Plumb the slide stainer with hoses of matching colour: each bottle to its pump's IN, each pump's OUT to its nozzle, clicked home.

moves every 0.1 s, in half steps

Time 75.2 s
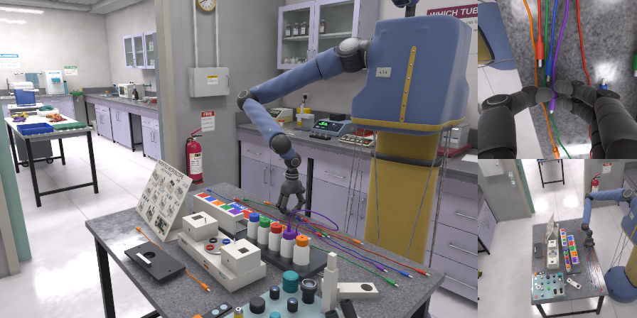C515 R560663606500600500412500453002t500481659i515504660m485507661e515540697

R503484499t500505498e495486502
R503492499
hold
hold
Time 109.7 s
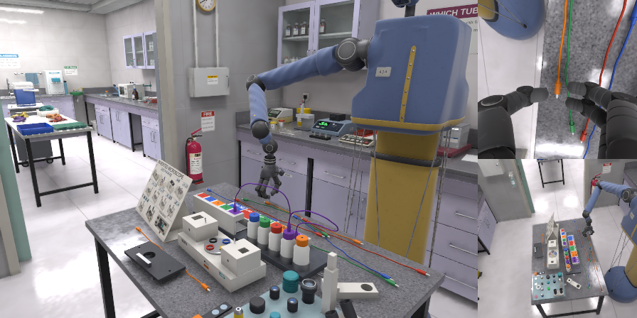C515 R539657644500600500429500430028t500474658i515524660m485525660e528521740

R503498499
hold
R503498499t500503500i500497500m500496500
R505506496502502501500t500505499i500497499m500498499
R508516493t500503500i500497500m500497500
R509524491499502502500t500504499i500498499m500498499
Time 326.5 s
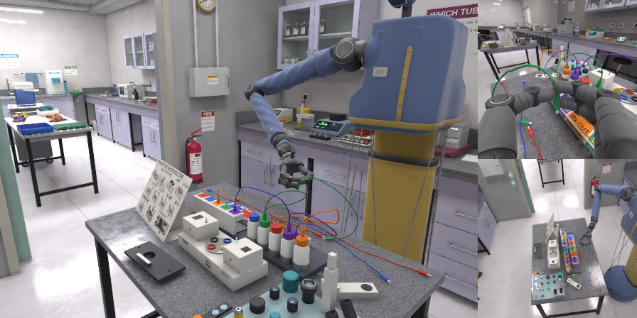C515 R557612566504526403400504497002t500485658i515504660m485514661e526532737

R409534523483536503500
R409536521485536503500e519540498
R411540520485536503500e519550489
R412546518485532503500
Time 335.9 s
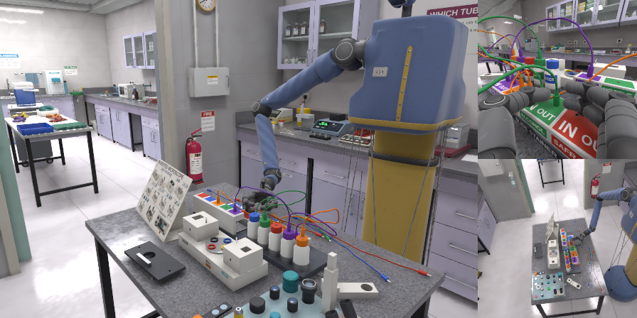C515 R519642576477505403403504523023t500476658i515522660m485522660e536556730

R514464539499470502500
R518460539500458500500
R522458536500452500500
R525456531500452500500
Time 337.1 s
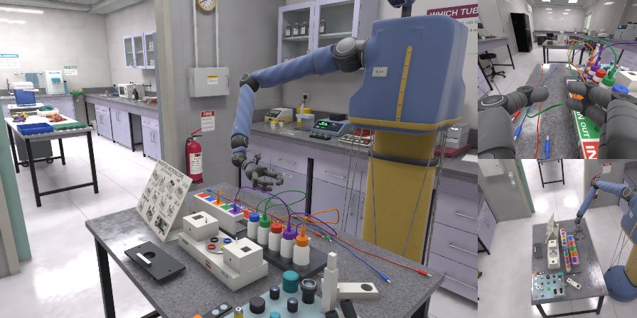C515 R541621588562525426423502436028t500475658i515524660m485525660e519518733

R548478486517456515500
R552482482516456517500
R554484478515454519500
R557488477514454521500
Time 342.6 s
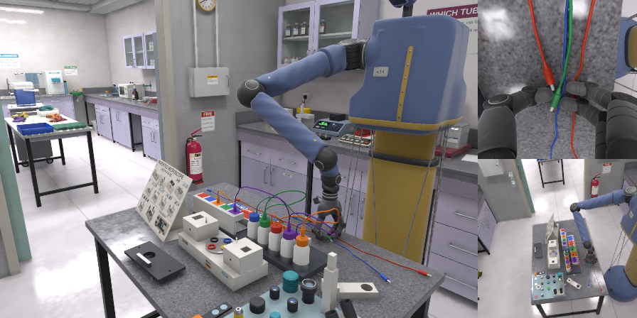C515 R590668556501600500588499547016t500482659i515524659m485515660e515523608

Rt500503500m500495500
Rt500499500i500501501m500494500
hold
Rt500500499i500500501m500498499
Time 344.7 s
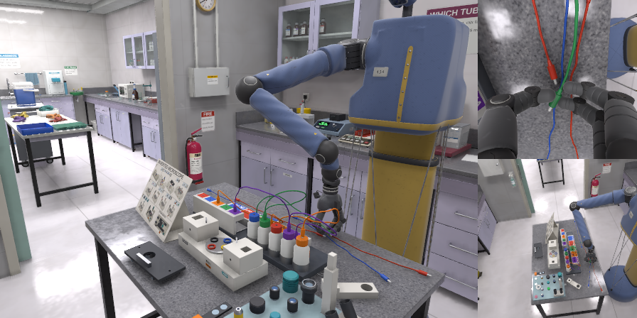C515 R590661556501600499588500547007t500486657i515519659m485511661e513520609

R500496487502480501500e505486482
R499496470502460501500e512478463
R496502446502452501500e517480453
R495514435500452500500e526492448
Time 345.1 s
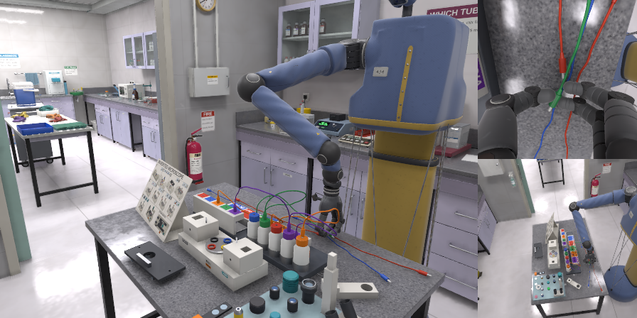C515 R589662549501600501575499567007t500486657i515519659m485511661e516516601

R496526446499470502500
R498532468499490502500
R501522489t500503498i500499499m500496497
Rt500496500i500502500m500505498
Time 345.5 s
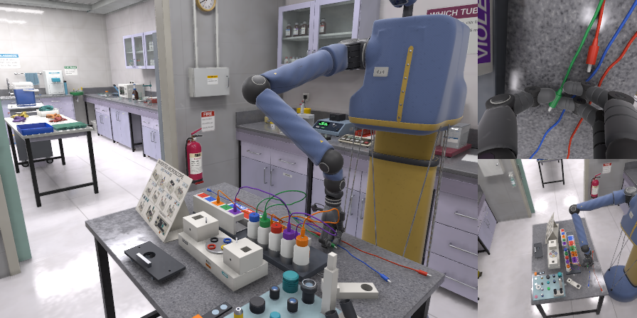C515 R589667541500600501565499576007t500486657i515519659m485511661e520519596

Rt500491502i500504501m500510499
R503498499t500490502m500511500
Rt500493501
Rt500497500
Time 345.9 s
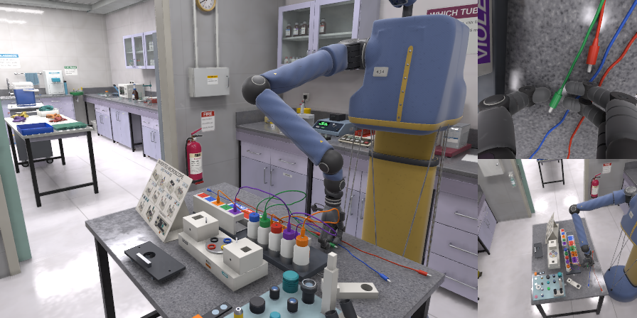C515 R589667541500600500565500576023t500476659i515522660m485521660e520519595

Rm500501500
R502498501
R502500501
R502504501
R502504501
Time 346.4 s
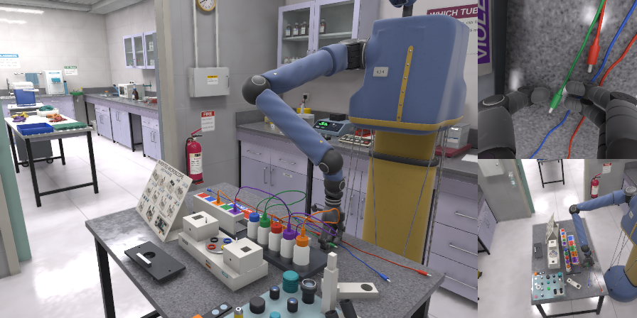C515 R588668541500600500565500576025t500476658i515522660m485523660e520519596

R502504501t500501500
hold
R502504501
hold
Ri500500501
R504500502t500498501i500502501m500502501
R504480506
R504458509i500503501
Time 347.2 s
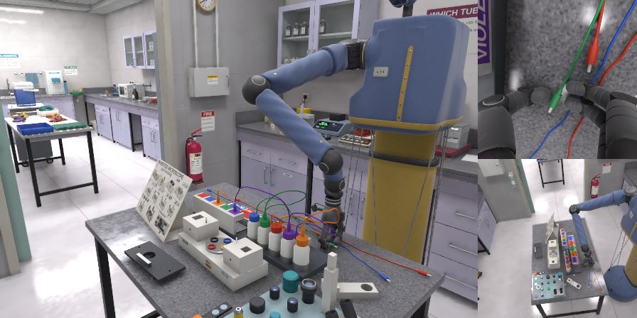C515 R589667542500600501565500576027t500475659i515524660m485524660e520518596

R503446508t500499500i500501500
R504452509
R504470506
Re498490499
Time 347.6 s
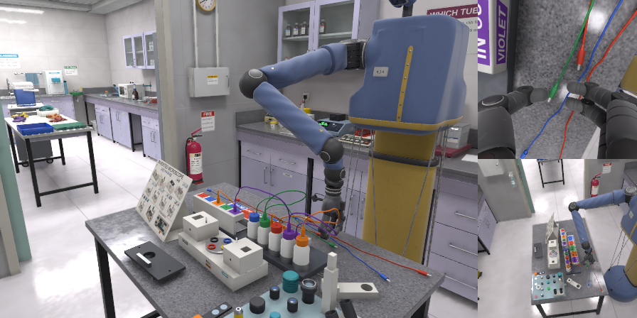C515 R589657543500600500565500576028t500474659i515525660m485525660e517513598

hold
hold
hold
hold
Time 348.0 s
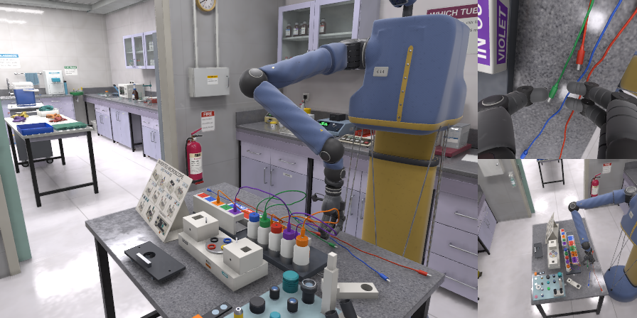C515 R589657543500600500565500576028t500474659i515525660m485525660e517512597

R503506499500518500500t500502499i500498499m500498499
R504514497500538500500t500507497i500494498m500494498
R503522499500548500500t500503499i500498499m500498499
R501524498498548499500t500507497i500494498m500494498
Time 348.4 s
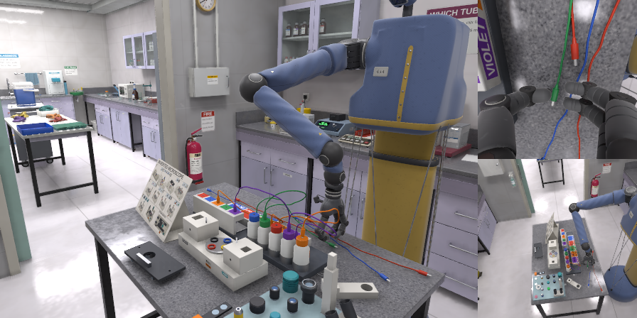C515 R589661543501600500583499555020t500479657i515521659m485521659e517517599

R503530499500530500500t500499501i500499500m500499500e502528510
R503530499500510500500t500504499i500495499m500495499
R505526498t500497502i500502501m500502501
R504518502t500498502
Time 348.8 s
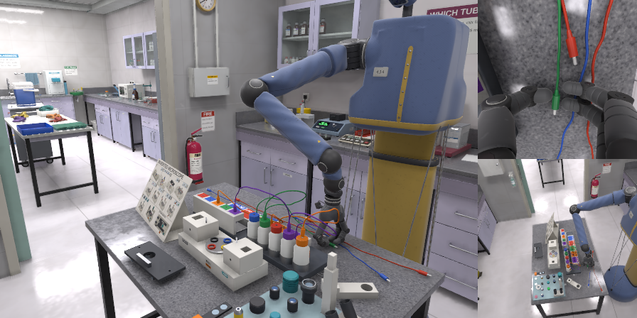C515 R589668543501600500588499548017t500480657i515519659m485519659e519522600

R502508501499500502500i500503502
hold
R502502501t500498501m500501501
Rt500497501i500502501
Rt500497502m500502502
Ri500502502
Rt500503502i500498502m500497502
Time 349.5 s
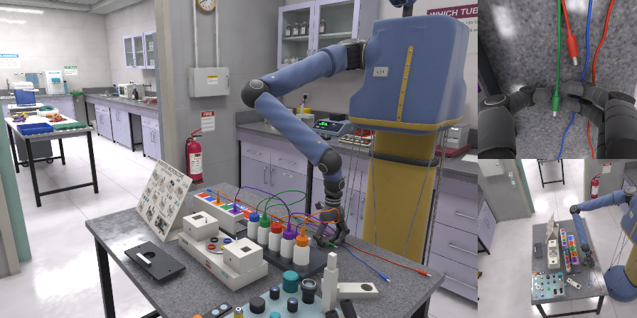C515 R589668543500600500588500547019t500478658i515520659m485520659e519523600

Rt500504501i500496501m500496501
Rm500495500
Rt500504500i500495500m500495500
Rt500503500i500495500m500495500
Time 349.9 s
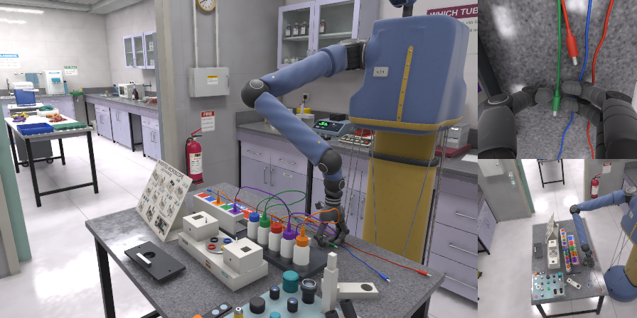C515 R589668543501600500588500547012t500482658i515516660m485516660e519523600

Rt500503500i500495500m500495500
Rt500503500i500495500m500495500
Rt500498500i500495500m500501500
Ri500495500m500501500
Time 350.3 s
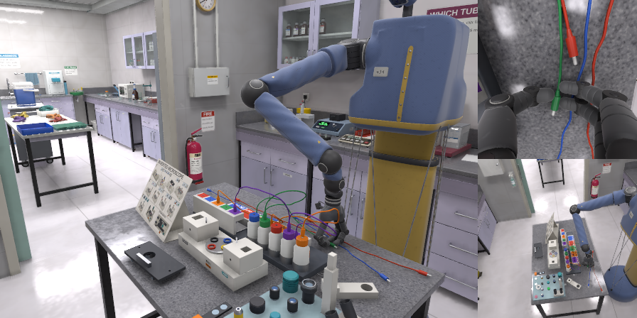C515 R589668543501600500588500547007t500484658i515512660m485514660e519523600

Ri500495500
Ri500495500
hold
Ri500496501
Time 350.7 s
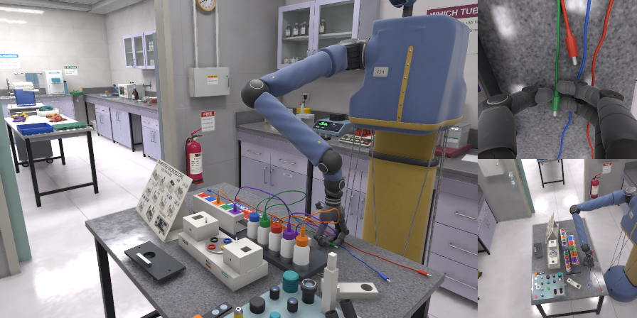C515 R589668543501600500588499547007t500482658i515508660m485514660e519523600

Ri500496501
Ri500495501
Rt500502500i500499500m500499500
Rt500506498i500498498m500497499
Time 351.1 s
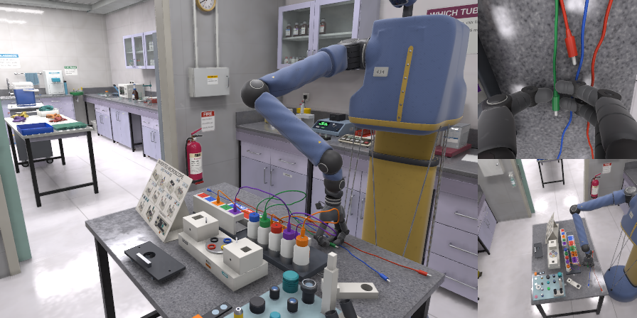C515 R589668543501600500588499547006t500481658i515506660m485514660e519523600

Rt500508497i500496497m500494498
Ri500495497
R500498500t500507497
R500494500
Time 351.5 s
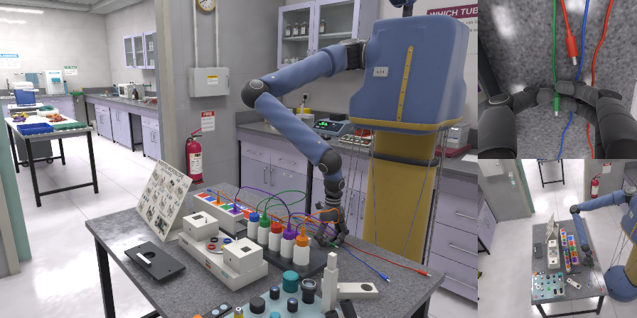C515 R589668543501600500588499547004t500484658i515506659m485514660e519523600

R500486500m500493497
R502480501t500504498i500496499m500495498
R502476501t500502499i500498499m500496498
R504474502t500503499m500496499
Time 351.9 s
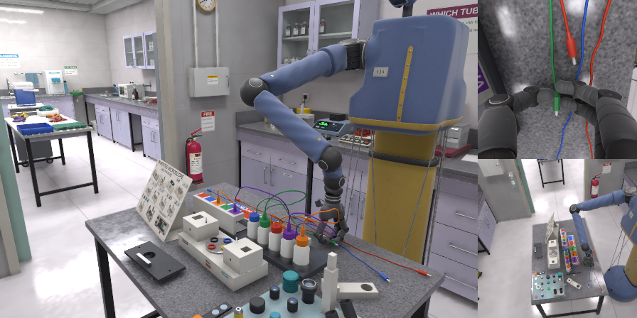C515 R589665543500600500588500547004t500484658i515506660m485514660e518521600

R503478499i500497499
R503486499
hold
hold
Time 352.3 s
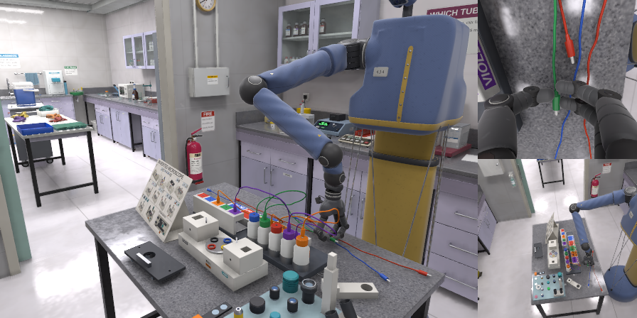C515 R589662543500600500588500547004t500484658i515506660m485514661e517519601

hold
R504496502
hold
hold
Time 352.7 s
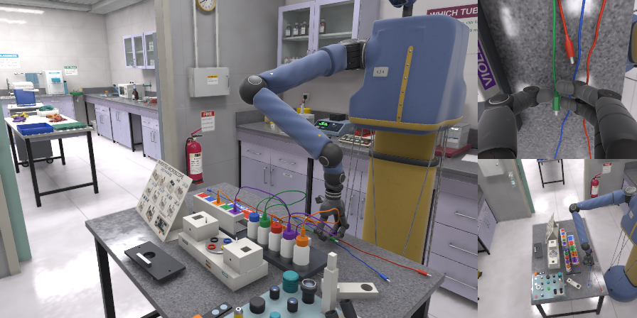C515 R589661543500600500588500547004t500484658i515506660m485514661e517519601

R503498499
hold
hold
R500482500500506500500
R500466500502512501500
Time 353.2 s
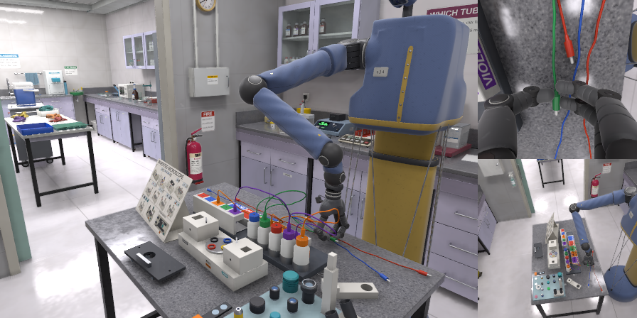C515 R589660543500600500589500546004t500484658i515506660m485514661e517519601

R496446498507528504500e497468489
R490432497515542505500e504462475
R485422495521550506500t500504498e505460473
R478418495525554504500t500505498i500496498m500495498e505452473
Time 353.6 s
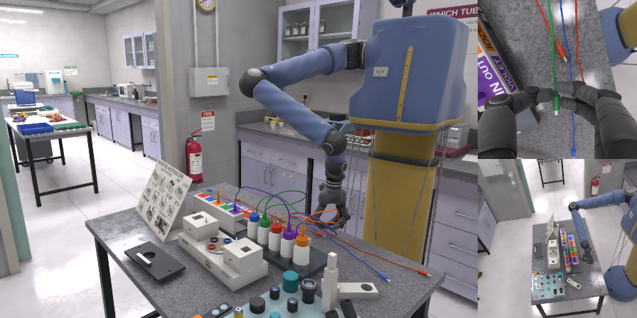C515 R586647542499600509598499520004t500484658i515506660m485514661e517511597

R472418497528556503500t500506497i500495497m500494497e502422470
R468416497529554501500e503400468
R463416497530552498500t500507497i500494497m500493497e504404475
R458416499530552495500t500508496m500492496e500408487
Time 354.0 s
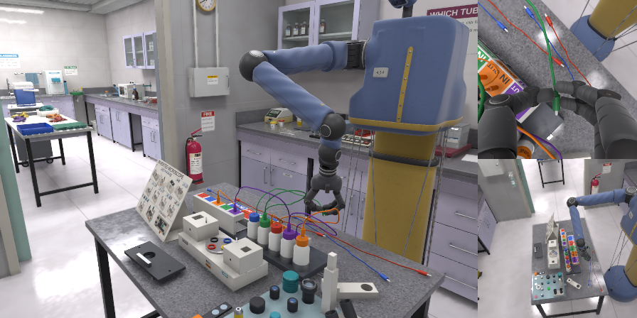C515 R580629543506596527598500479003t500484658i515505660m485514661e517493592

R455418500529552492500e494424504
R453422501529550488500e490430511
R450424501528550485500e486456524
R447424502526548484500i500494496e480474535
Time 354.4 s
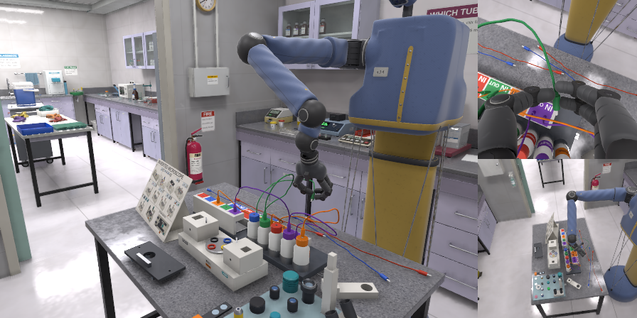C515 R570612543527588540583500445003t500485658i515505660m485514661e515477595

R448432505524548483500e479472537
R445434506522548480500e483474538
R445436506520546479500e477482545
R445442510518546478500e483484543
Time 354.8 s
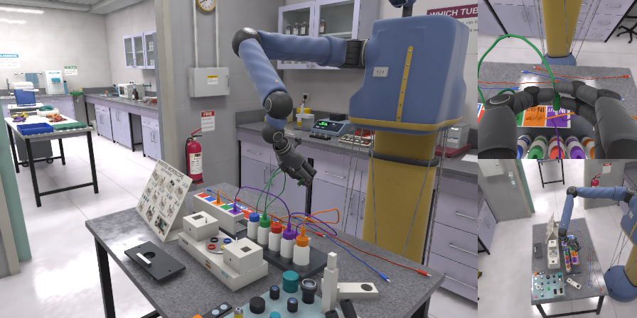C515 R559598544552576539559500419003t500485658i515505660m485514661e510472606

R445444510516544477500e476494551
R444448512513544475500e472514564
R446452513511544474500e470528572
R447456516509544473500e470534581
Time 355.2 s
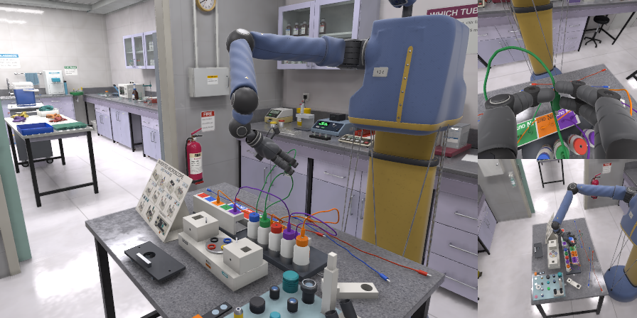C515 R547586546575561524529501404003t500485658i515505660m485514661e504473621

R449460517506544474500e469546592
R449462517504544475500e472554603
R452466516502544474500
R454474519499544475500
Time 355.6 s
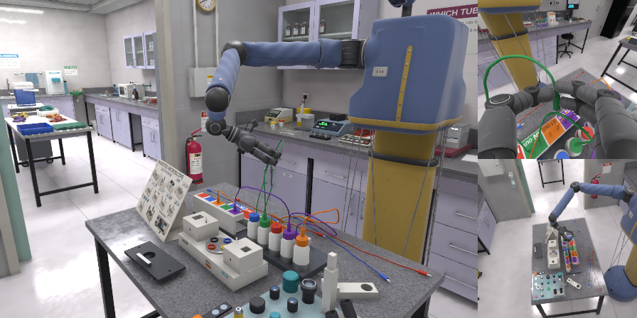C515 R535578549589545499497502400003t500485658i515505660m485514661e498484645

R454476519497544476500
R457480518496542478500
R460484518495542479500e511580633
R460486518492542480500e518566637
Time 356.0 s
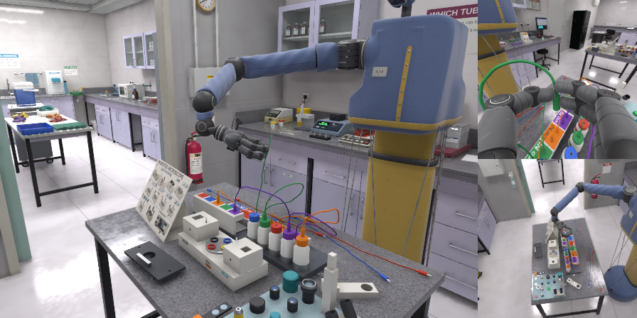C515 R525573552590530470468503405003t500485658i515505660m485514661e497500675

R461488518491540482500e528558631
R466492519490538484500e531554619
R469494518490538484500e535550612
R472498515491536487500e537542600
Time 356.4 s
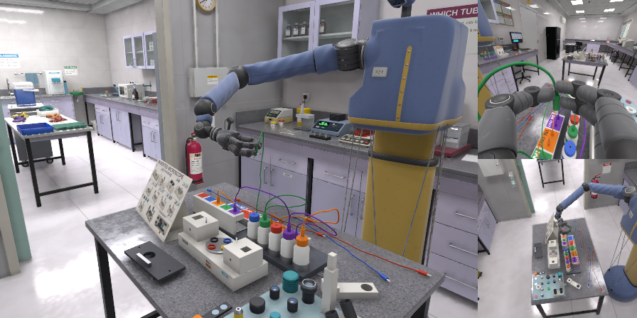C515 R516571555582517445444503417003t500485658i515505660m485514661e503510700

R475500514492532489500e534532583
R478500513491530491500e534530574
R478502513490532493500
R477506515492534494500
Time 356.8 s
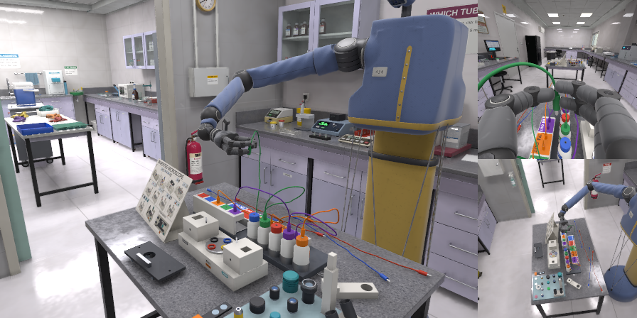C515 R510571558569509428427503431003t500485658i515505660m485514661e510515716

R476506517494536495500
R474510520496542495500
R471516521496548498500
R472520524498550499500
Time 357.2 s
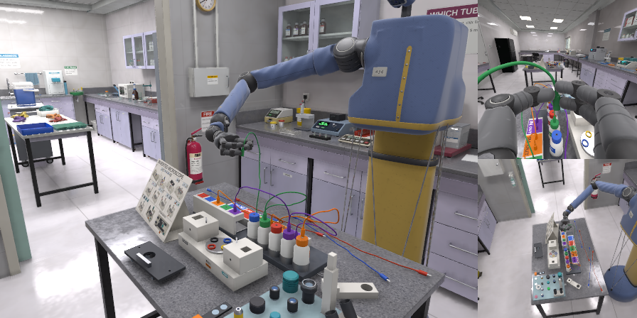C515 R503574562545505411411503455003t500485658i515505660m485514661e517517731

R473524522498550499500
R475530523498550499500
R477536522498550499500
R479540523500550500500e516506522
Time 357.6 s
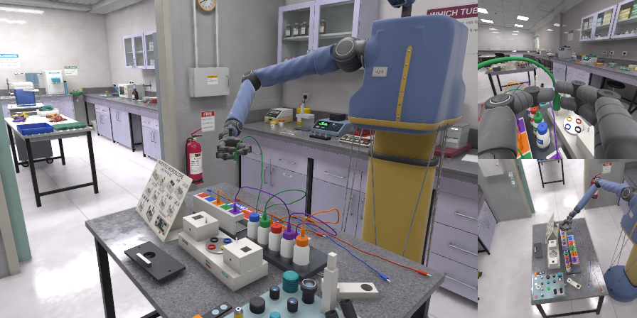C515 R495580567512505401401504488003t500485658i515505660m485514661e523516741

R482544522500552500500e512516511
R487548520498552499500
R490554520498550499500
R490560520500550500500
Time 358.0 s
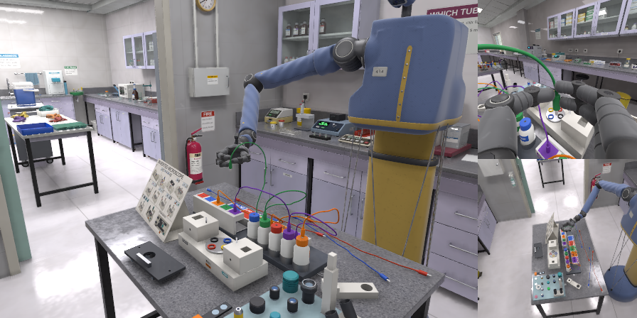C515 R490590571476505403403504524003t500485658i515505660m485514661e525521742

R493562519500550500500
R496566516500552500500
R497570514500552500500
R498574513500550500500e534622450
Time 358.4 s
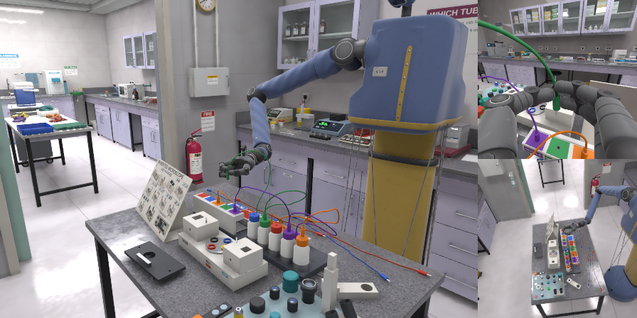C515 R486604575444504417418504556003t500485658i515505660m485514661e530540737

R500576509500548500500e541624442
R502576505501538498500e541610447
R500574504501526498500e535584457
R499558502
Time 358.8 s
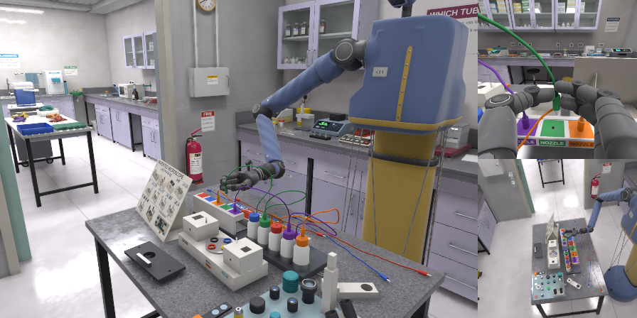C515 R484620577424505435435505576003t500485658i515505660m485514661e538562727

R499542497
R499528497500502500500t500507497i500495498m500493497
R501518498t500504498i500497499m500495498
Ri500498499
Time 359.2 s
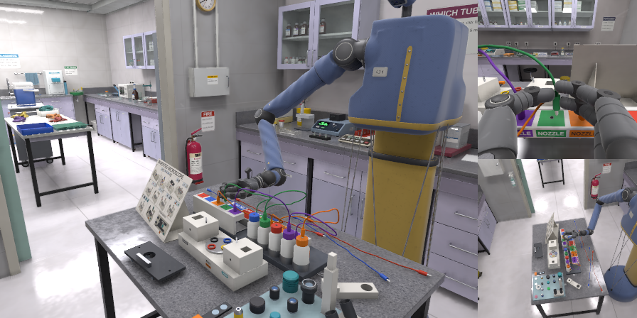C515 R483627577423505436436505577003t500484659i515505660m485514661e540567724

R503500499t500504498
Ri500497498
hold
hold
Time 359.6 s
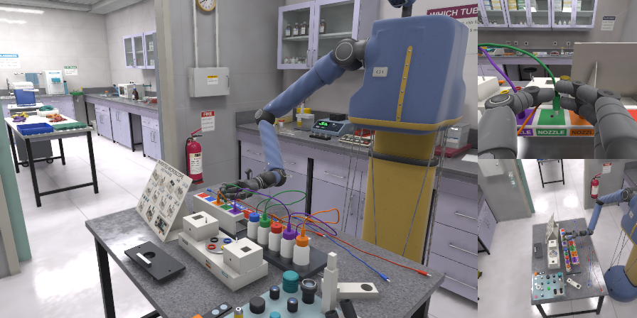C515 R483628577423505436436505577003t500484659i515505660m485514661e540567723

hold
hold
hold
R507500495
R510504489500502500500
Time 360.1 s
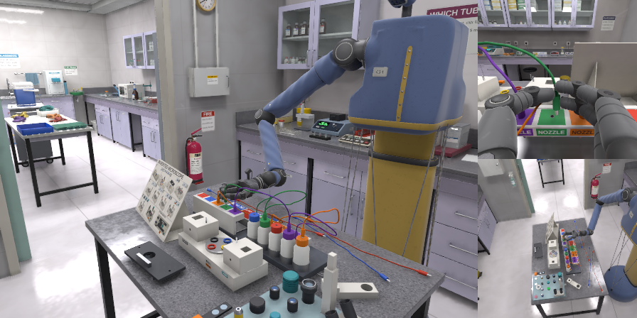C515 R484628576423505436436505577003t500484659i515505660m485514661e540568723

R507504490
R505504491
R503504495
R502502496
